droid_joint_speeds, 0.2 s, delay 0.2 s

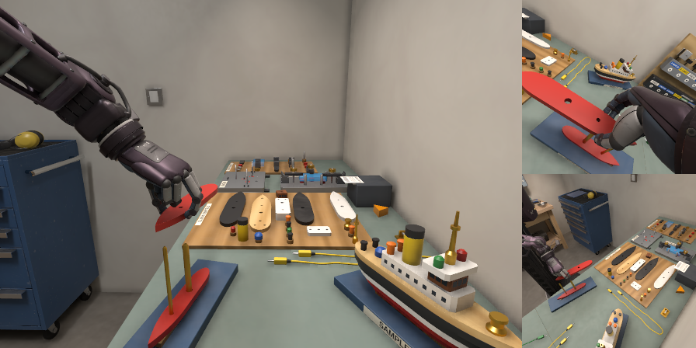R joints 40 102 -73 115 35 -50 115, 353 -512 182, 19 7 -98, 42 -91 2, 33, tips 12 15 104, 19 61 105, 5 59 105, -9 36 47, -18 35 42. Torso joints 804. Base. Camera 76 -892 357, 76 59 -26, 61 -79 -1

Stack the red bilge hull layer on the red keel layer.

[-0.02, 0.18, -0.24, -0.15, -0.09, 0.41, 0.06, 0.78, 0.000, 0.000, 0.000, 0.000, 0.000, 0.000, 0.000, 0.000, 0.000, 0.000, 0.000, 0.000, 0.000, 0.000, 0.000, 0.000, 0.000, 0.000, 0.00]
